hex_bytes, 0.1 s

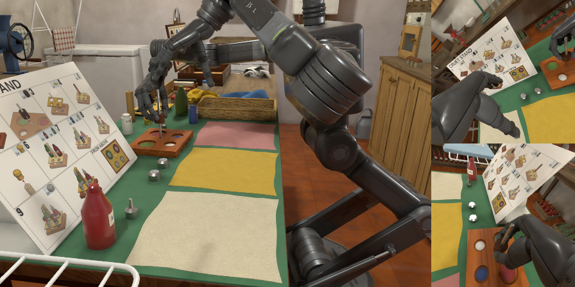R -170 289 987, 27 93 -26, -69 0 -73, 21, tips 15 25 124, 24 61 126, 6 63 125, -10 43 56, -22 42 51. L -70 149 769, 0 100 0, 100 0 3, 96, tips 15 12 123, 21 -106 124, 4 -106 125, -13 -107 122, -28 -104 102. Base. Camera 385, 0 36 93, 100 0 0

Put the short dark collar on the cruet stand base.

7EF80481F800800800EEF800800800800800800800800800800800800800800800800800800800800800000800800800800800800800800800800800800800800800800800800
